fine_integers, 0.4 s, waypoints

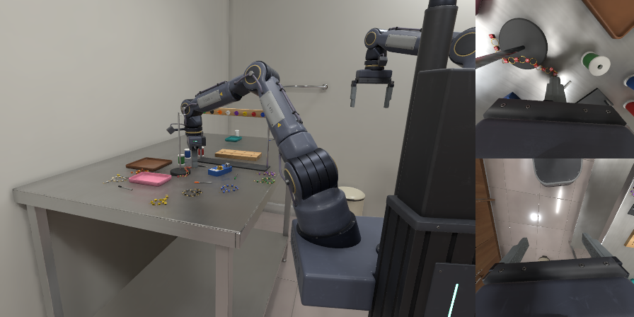R 441 -60 266, 0 0 -100, 0 100 0, 110. L 408 593 15, 1 -2 -100, 94 34 0, 0. Base. Camera -647 334 324, 96 8 -25, 9 -100 2
44130,-6032,26566,1,-31396,19,11000,40774,59307,1505,17914,25592,-125,0,0,0,0

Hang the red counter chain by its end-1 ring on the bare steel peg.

44141,-6044,26556,1,-31393,19,11000,40849,59112,3097,17914,25595,-114,36,22,-2,0
